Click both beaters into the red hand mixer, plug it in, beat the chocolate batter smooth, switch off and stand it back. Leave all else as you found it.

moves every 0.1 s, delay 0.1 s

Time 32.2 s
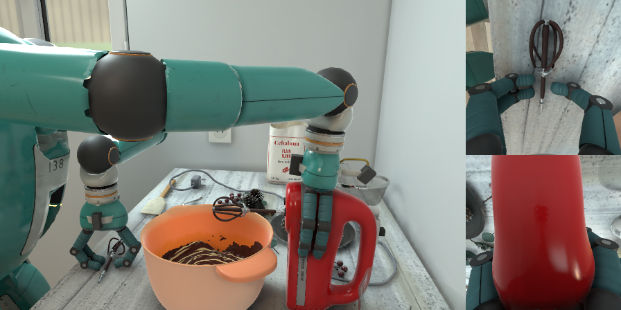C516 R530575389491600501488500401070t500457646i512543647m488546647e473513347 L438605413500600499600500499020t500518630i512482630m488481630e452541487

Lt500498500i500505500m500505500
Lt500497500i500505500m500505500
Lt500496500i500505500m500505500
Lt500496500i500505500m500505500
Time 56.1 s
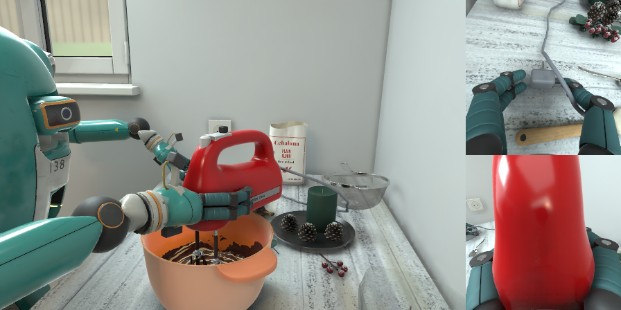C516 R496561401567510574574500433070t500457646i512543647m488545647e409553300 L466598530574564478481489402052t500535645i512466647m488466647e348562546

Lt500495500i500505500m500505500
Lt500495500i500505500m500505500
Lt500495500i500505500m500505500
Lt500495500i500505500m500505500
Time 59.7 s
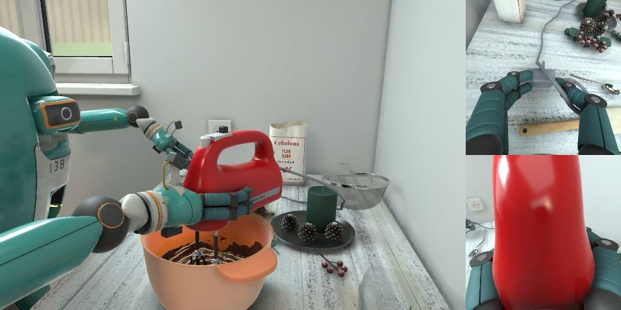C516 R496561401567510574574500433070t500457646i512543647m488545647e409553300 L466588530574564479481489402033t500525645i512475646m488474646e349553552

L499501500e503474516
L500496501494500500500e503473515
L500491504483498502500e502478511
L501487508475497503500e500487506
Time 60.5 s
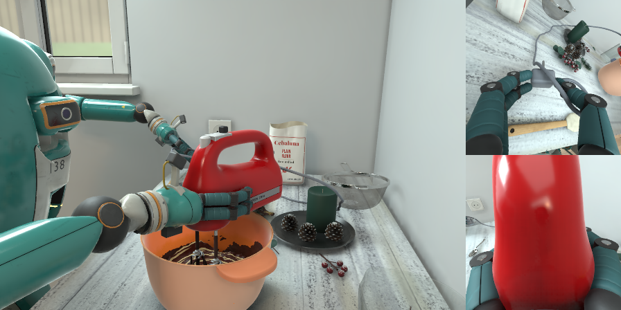C516 R496561401567510574574500433070t500457646i512543647m488545647e409553300 L467580534574549454490441420033t500525644i512475646m488474646e350546557

L501484507473496501500e502515492
L502485508475494500500
L502487509477493500500
L502488509479491499500
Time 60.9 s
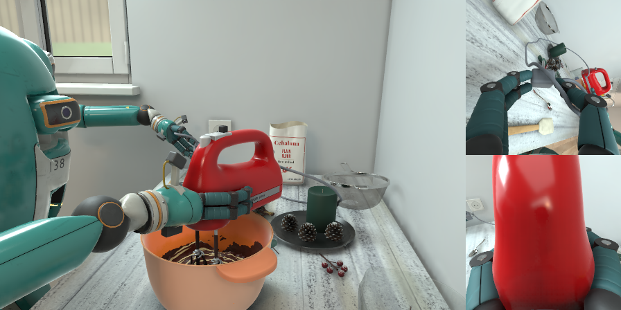C516 R496561401567510574574500433070t500457646i512543647m488545647e409553300 L469572538579528445496413451033t500525644i512475646m488474646e350553553

L502487509480489498500
L501488509482487497500
L501488510484485497500
L502489510486483496500
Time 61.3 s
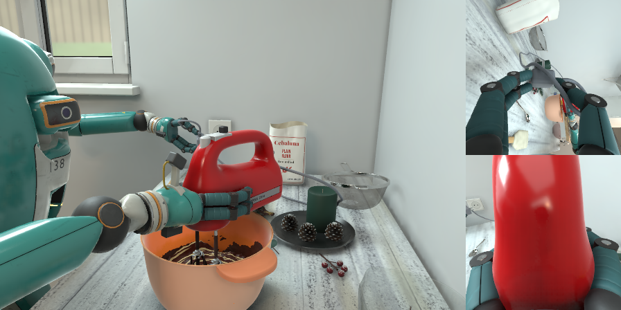C516 R496561401567510574574500433070t500457646i512543647m488545647e409553300 L470568542588513455500404472033t500525644i512475646m488474646e346559547

L503489510488481496500
L503489511490479496500
L503489511491477495500
L503491511492475495500
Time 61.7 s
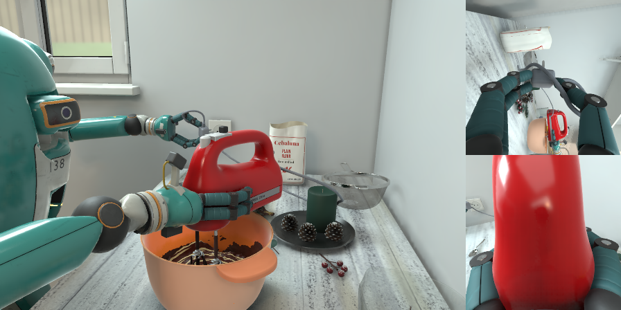C516 R496561401567510574574500433070t500457646i512543647m488545647e409553300 L472562548599501487499401490033t500525644i512475646m488474646e340561542

L504490511494474495500
L504489512495473495500e505483517
L504490513495473495500e514492514
L504491514495473495500e522506506
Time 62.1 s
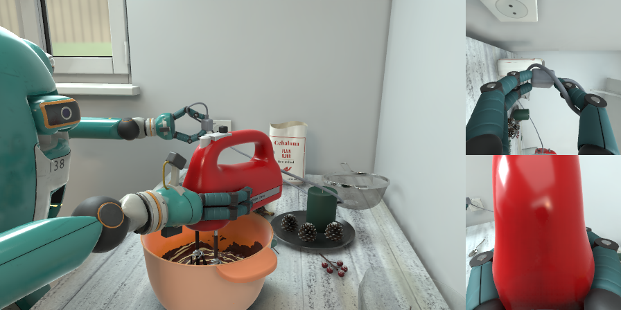C516 R496561401567510574574500433070t500457646i512543647m488545647e409553300 L473558554596494527495400496033t500525644i512475646m488474646e342556547

L504490514495472495500
L505494513495474496500
L506499511496478497500
L507509508497485497500
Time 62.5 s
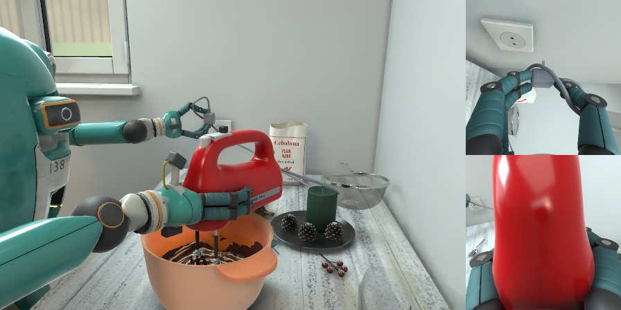C516 R496561401567510574574500433070t500457646i512543647m488545647e409553300 L476557560581492558490401500033t500525644i512475646m488474646e354566544

L508521505498492498500
L509529503
L510532502500499500500
L508524501
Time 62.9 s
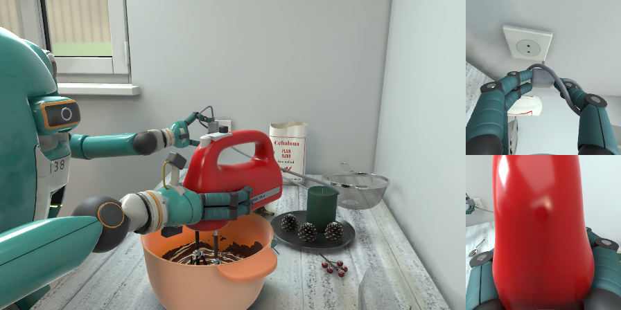C516 R496561401567510574574500433070t500457646i512543647m488545647e409553300 L480569561578492562489401500033t500525644i512475646m488474646e360574537

L503512500
hold
hold
hold
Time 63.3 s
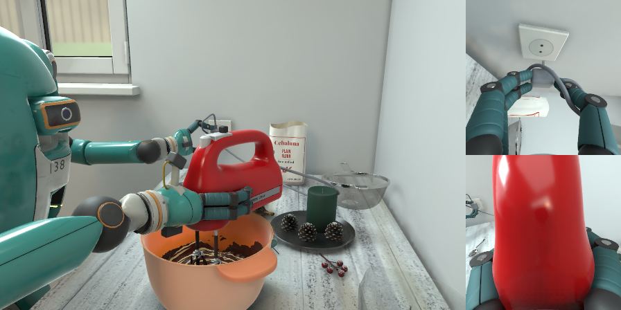C516 R496561401567510574574500433070t500457646i512543647m488545647e409553300 L480571561578492562489401500033t500525644i512475646m488474646e361575536

hold
hold
L499499501
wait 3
L487493504
L475486507500501500500
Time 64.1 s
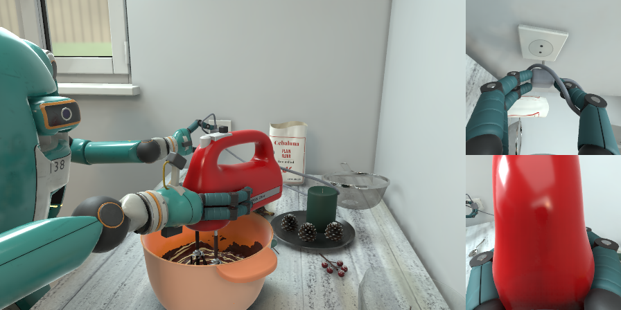C516 R496561401567510574574500433070t500457646i512543647m488546647e409553300 L477569562578492562489401500033t500525644i512475646m488474646e358574537

L470483508
L470483508500501500500
L470483508
L474485507
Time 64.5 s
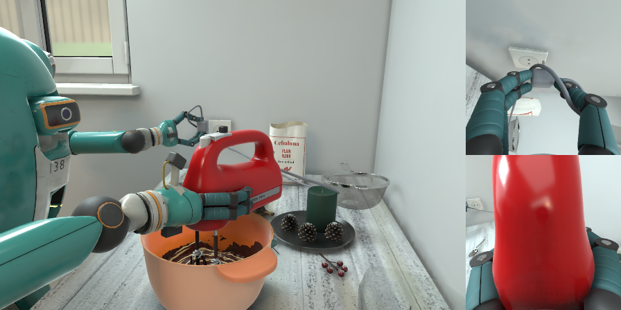C516 R496561401567510574574500433070t500457646i512543647m488546647e409553300 L465562565579492561490401501033t500525644i512475646m488474646e345566540

L488493504500500500500
L504503500
L517510498
L523514497
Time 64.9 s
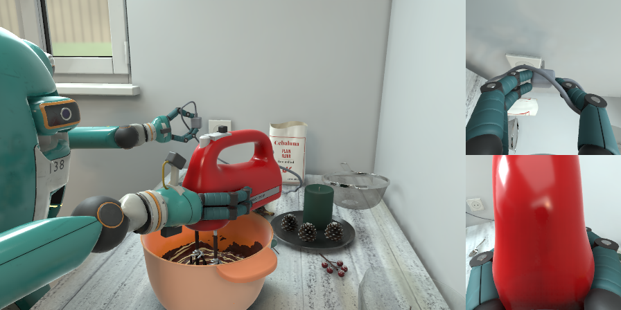C516 R496561401567510574574500433070t500457646i512543647m488545647e409553300 L467563565579492561490401501033t500525644i512475646m488474646e345566541

L525515495
L525515495
L525515495
L523514496
